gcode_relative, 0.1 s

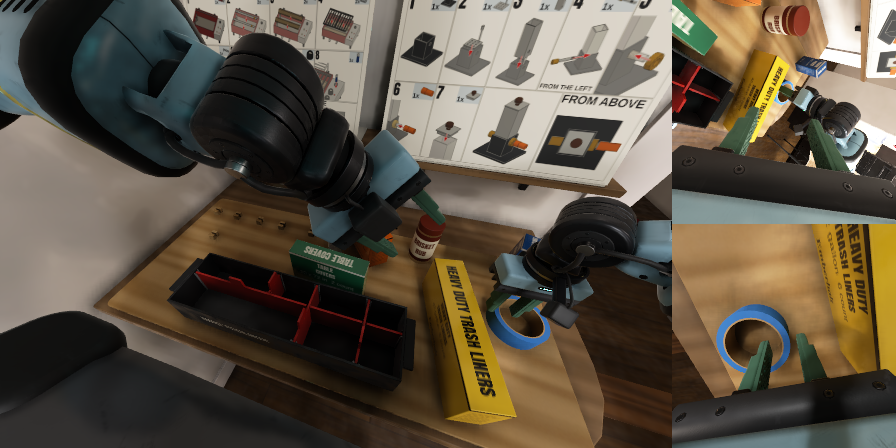R 483 -223 66, 0 1 -100, -4 100 1, 31. L 412 -6 275, 35 -61 -71, 35 -62 71, 60. Base. Camera 198 25 478, 68 22 -70, 30 -95 0

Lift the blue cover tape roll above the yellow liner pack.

T1 G91 G1 X0.1 Y-0.1 Z-7.0
